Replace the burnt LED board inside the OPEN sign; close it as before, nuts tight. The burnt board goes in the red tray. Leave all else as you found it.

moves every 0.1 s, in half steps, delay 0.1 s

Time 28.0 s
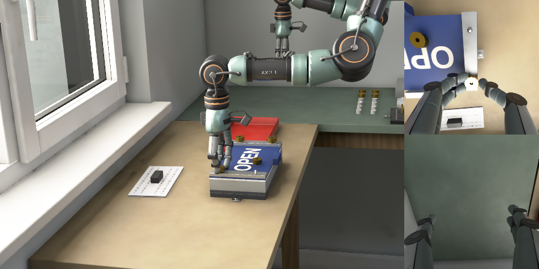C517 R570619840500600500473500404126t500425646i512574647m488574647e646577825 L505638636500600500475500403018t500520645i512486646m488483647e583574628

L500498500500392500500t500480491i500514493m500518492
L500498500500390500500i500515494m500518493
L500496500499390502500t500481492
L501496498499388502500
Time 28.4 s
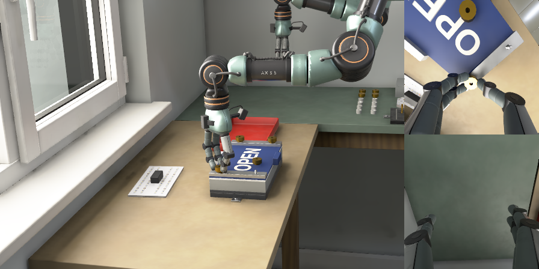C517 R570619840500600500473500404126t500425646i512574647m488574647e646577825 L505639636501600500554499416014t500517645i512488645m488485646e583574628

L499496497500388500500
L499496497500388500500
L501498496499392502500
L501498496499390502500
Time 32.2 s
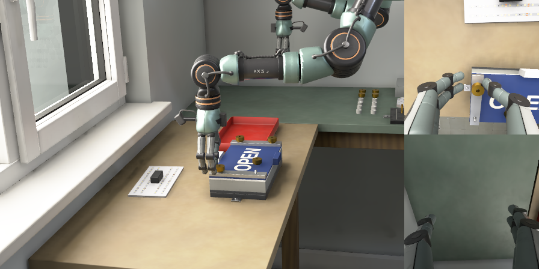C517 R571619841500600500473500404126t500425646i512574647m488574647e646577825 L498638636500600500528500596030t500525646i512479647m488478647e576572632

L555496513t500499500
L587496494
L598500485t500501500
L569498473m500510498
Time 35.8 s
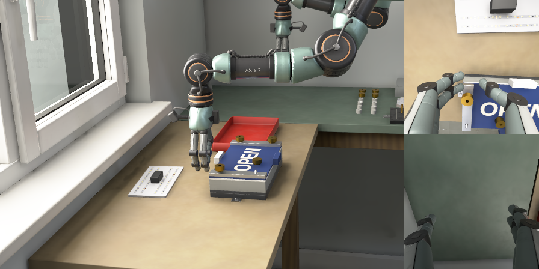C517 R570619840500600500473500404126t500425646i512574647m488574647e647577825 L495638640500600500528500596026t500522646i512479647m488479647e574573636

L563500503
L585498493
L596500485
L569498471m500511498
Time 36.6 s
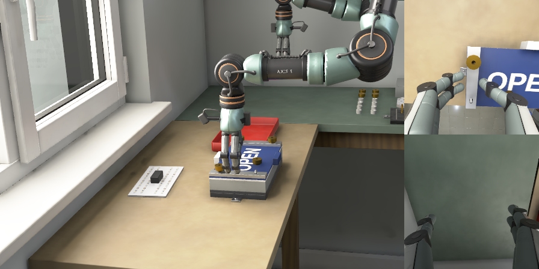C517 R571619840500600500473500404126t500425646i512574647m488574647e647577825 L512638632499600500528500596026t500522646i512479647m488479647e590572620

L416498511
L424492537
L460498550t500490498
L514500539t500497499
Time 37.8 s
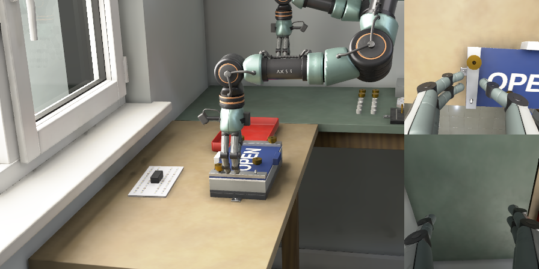C517 R571619840500600500473500404126t500425646i512574647m488574647e646577825 L512638632500600500528500596027t500523645i512479647m488479646e590572620

L418498512
L429494535t500494499
L466500550t500491499
L514498539t500497500
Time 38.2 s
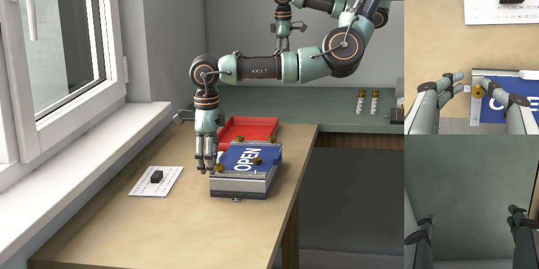C517 R570619841500600500473500404126t500425646i512574647m488574647e646577825 L497638636500600500528500596029t500525646i512478647m488479647e576572632

L556496515
L587496494t500501500
L594498486
L564500474i500504499m500509498
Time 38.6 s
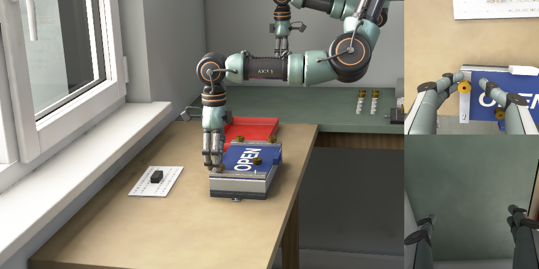C517 R570619840500600500473500404126t500425646i512574647m488574647e647577825 L505638639499600499528501596032t500522646i512475648m488471648e585575629

L522500467i500511498m500503499
L470498483i500504499
L438500508i500501500
L453500513501500498500
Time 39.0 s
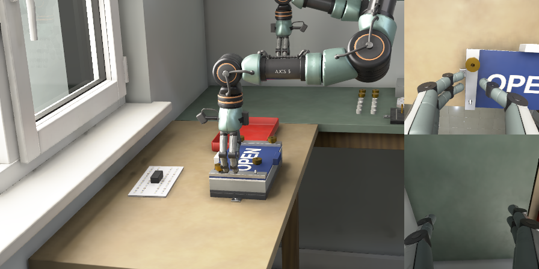C517 R571619840500600500473500404126t500425646i512574647m488574647e646577825 L510638634499600500528500596026t500523646i512479647m488479646e589573622

hold
L504496499
hold
hold
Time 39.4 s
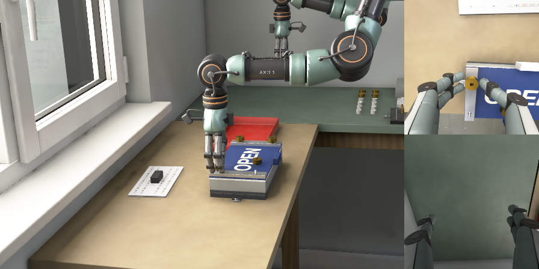C517 R570619840500600500473500404126t500425646i512574647m488574647e647577825 L504638636500600500528500596027t500523646i512479647m488479646e583574628

hold
L499500502500498500500t500495500i500505500m500504500
L500502500500496500500
L503500499499496502500t500495500i500506500m500504500
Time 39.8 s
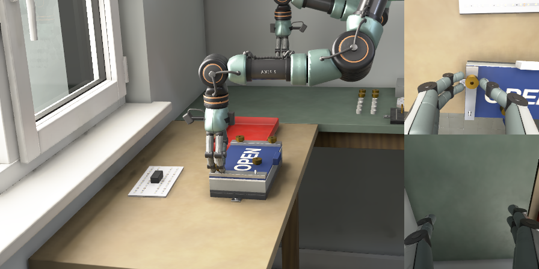C517 R570619840500600500473500404126t500425646i512574647m488574647e646577825 L504638636500600500527500596026t500522646i512479647m488479646e583574628

L503498499499490502500t500499500i500506500m500504500
L503498497500456500500i500506500m500504501
L503498499500418500500i500501499m500504500
L503498499500400500500i500500499m500505500
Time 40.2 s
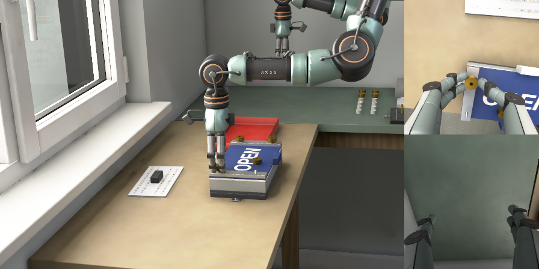C517 R570619840500600500473500404126t500425646i512574647m488574647e647577825 L504638636500600500512500599018t500520646i512485647m488484647e583574628

L502498501500406500500t500496499i500504499m500502499
L502490501500440500500t500491497i500508498m500505498
L504480501502484501500t500486495i500512496m500509496
L506478506500540500500t500487495i500510496
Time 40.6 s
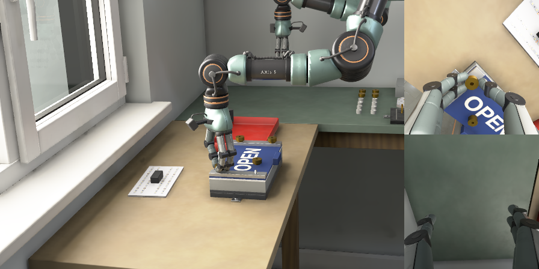C517 R570619840500600500473500404126t500425646i512574647m488574647e646577825 L504638636500600500451500587017t500520646i512486647m488485647e583574628

L509484511500584500500t500490496i500508497m500507497
L511490518500602500500
L515494524500606500500t500489496i500509497m500508497
L517498531500602500500t500488496i500510497m500509497
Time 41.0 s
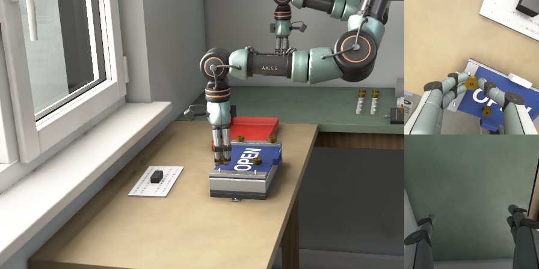C517 R570619840500600500473500404126t500425646i512574647m488574647e646577825 L506634638500600500500500600015t500519645i512487647m488485646e584574627

L519498532500606500500t500487495i500511496m500510496
L519498530500604500500
L519498532502604501500
L517498529500606500500
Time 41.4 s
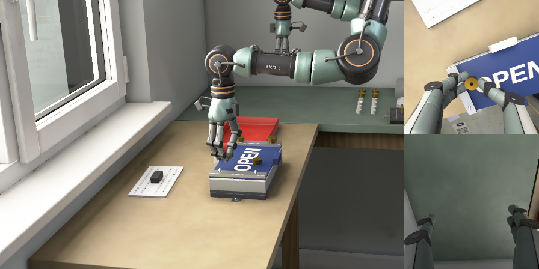C517 R570619840500600500473500404126t500425646i512574647m488574647e646577825 L509634645500600500570500571015t500518645i512487647m488486646e587576629

L514500526500606500500
L514508522500604500500
L510516514500596500500
L506524508500560500500
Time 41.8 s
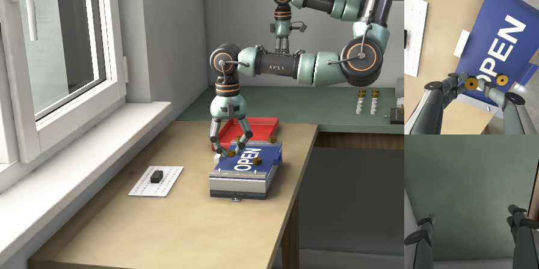C517 R570619840500600500473500404126t500425646i512574647m488574647e646577825 L512635651500600500600500499015t500518645i512487647m488486646e590579632

L503526503500522500500
L503520499
L503510499
L503504499
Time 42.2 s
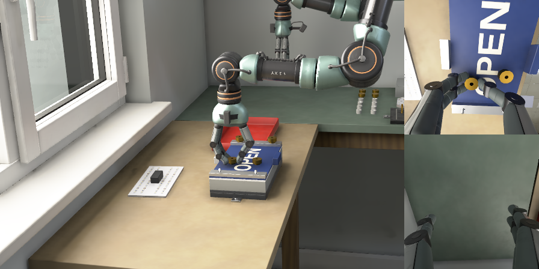C517 R570619840500600500473500404126t500425646i512574647m488574647e646577825 L513640652500600500596500472015t500518645i512487647m488486646e590581635

hold
hold
Lt500493497i500505498m500505498
L500500500500502500500t500501500i500501500m500501500
L500500500500504500500t500502500i500498500m500498500
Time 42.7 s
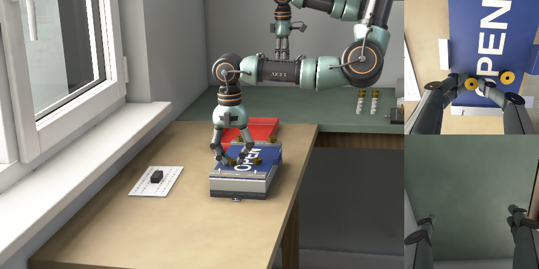C517 R570619840500600500473500404126t500425646i512574647m488574647e646577825 L513641652500600500596500473015t500519645i512487647m488486646e591581635

L502496501t500502500i500497500m500497500
L503480499t500503500i500495500m500496500
L501462503499504502500t500507500i500489500m500491500
L506462519500538500500t500506500
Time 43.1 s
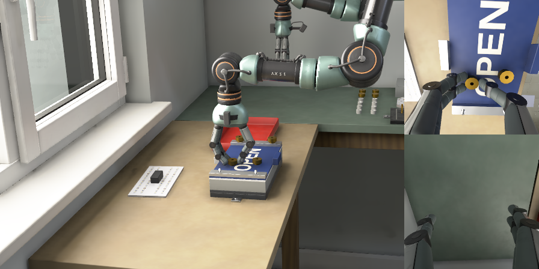C517 R570619841500600500473500404126t500425646i512574647m488574647e646577825 L513639652500600500596500471021t500522646i512484647m488483646e590580634

L511470542500576500500t500502500i500493500m500494500
L514484564500594500500
L515494579500596500500
L517498593500600500500
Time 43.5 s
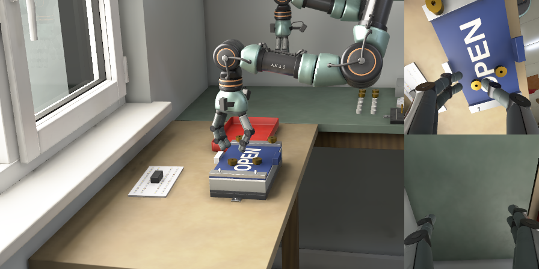C517 R570619840500600500473500404126t500425646i512574647m488574647e646577825 L514634660500600500572500431033t500526646i512475647m488476647e591582639

L518498595500598500500
L519498593500598500500
L517498584500600500500
L513502568499598502500
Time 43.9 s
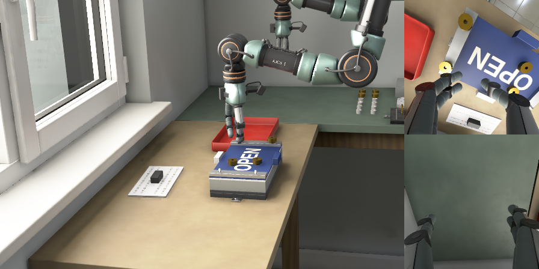C517 R570619841500600500473500404126t500425646i512574647m488574647e646577825 L518634681500600500506500400033t500526646i512475647m488475647e594588659

L511508548499596502500
L506516525500598500500
L502520505500592500500
L501518498500558500500
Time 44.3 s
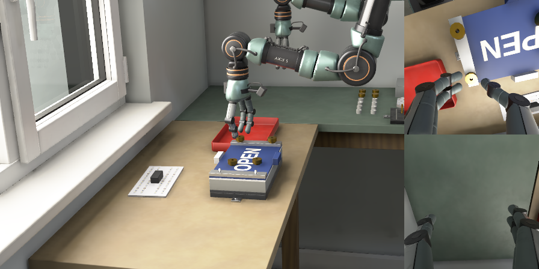C517 R570619841500600500473500404126t500425646i512574647m488574647e646577825 L520635692500600500437500422033t500526646i512475647m488475647e596588670

L501512496
L503504499
hold
hold
